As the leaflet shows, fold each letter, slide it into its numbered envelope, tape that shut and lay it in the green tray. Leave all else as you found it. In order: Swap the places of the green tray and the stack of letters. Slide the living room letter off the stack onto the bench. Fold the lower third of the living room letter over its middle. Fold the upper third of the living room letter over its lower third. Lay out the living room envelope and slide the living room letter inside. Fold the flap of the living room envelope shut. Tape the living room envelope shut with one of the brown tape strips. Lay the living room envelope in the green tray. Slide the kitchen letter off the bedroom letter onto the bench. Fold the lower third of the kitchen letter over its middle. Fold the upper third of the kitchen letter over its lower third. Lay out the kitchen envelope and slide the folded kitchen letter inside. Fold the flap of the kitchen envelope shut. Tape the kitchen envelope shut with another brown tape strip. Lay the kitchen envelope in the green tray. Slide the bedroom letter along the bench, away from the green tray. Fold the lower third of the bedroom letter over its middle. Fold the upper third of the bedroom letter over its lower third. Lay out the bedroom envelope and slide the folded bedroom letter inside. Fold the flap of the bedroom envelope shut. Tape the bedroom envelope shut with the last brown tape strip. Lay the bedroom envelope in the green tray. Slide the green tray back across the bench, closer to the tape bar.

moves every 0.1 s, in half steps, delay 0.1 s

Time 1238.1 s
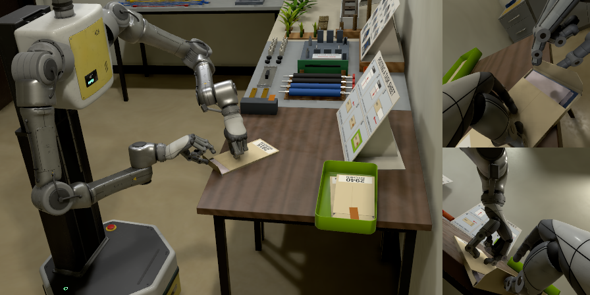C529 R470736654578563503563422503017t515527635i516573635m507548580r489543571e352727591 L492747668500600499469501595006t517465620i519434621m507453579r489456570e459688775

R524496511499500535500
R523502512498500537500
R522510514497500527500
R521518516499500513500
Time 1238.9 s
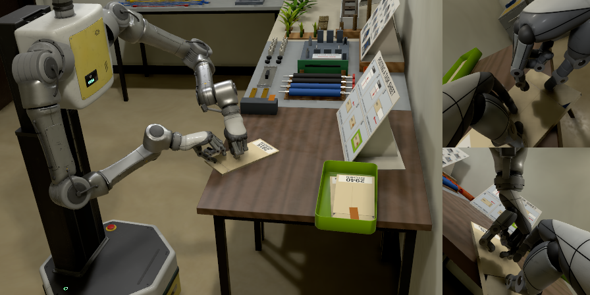C529 R478741659558582503582442504011t516533633i516573635m507548580r489543571e363729600 L492747668500600499469501595006t517465620i519434621m507453579r489456570e459688775

Rt499495501
R501502498t499493502 L498508503
R499490497t498492502 L498490503
R497474493t498491502 L500470504
R492460483t499492501e508494477 L509450508e520462510
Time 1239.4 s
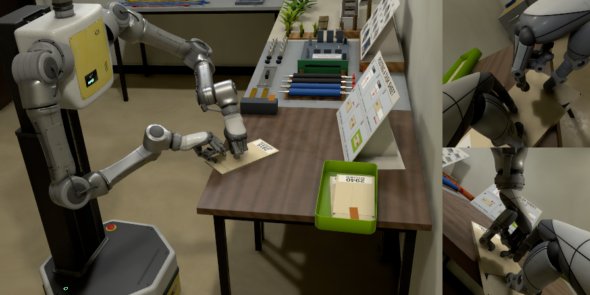C529 R478741659558582503582442504012t516532634i516573635m507548580r489543571e363729600 L492747668500600500469500595009t517468621i518432622m507453579r489456570e459688776

R485456471500500500500t500499500 L517438513t500501500i500499500m500500502r500501502
R485458464t500502499 L524440518i500499500
R489464465t501503499 L528446520500500500500r500500501
R498472458499502502500 L531454522496490495500
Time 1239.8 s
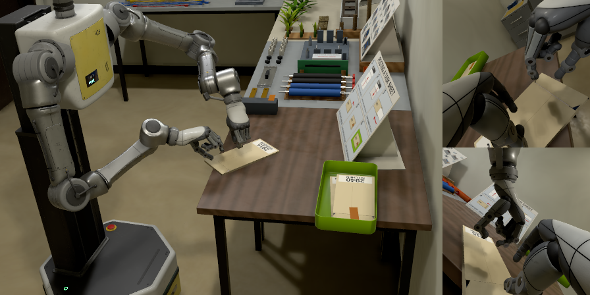C529 R476733654557582503582443504017t515526635i516573635m507548580r489543571e363728594 L496736671500600500469500595013t516470622i518429623m507453580r489457571e463679779

R507476448499504502500t500501500 L532460528489478491500
R513474430501506503500e511480453 L533466530486470489500
R516470415501508503500e515472443 L535466531485468486500
R520466406500508504500 L536466530485468486500
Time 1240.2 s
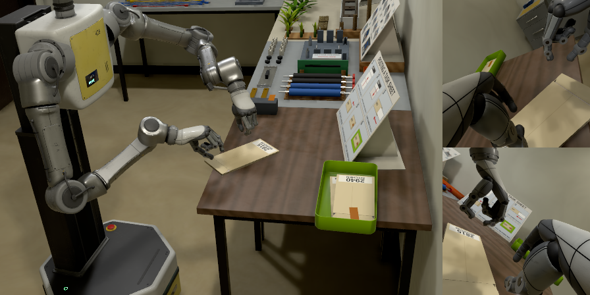C529 R477727643556583502583444502015t515528634i516573635m507548580r489543571e364725586 L503727676506600494457508590013t516470622i518428623m507453580r489456571e460678785

R522466402500508504500 L536464530485468486500
R522466402500510504500 L535464531485466486500
R521466404500510504500e513460439 L535466531485466486500
R520466406500508504500 L535466531485468486500
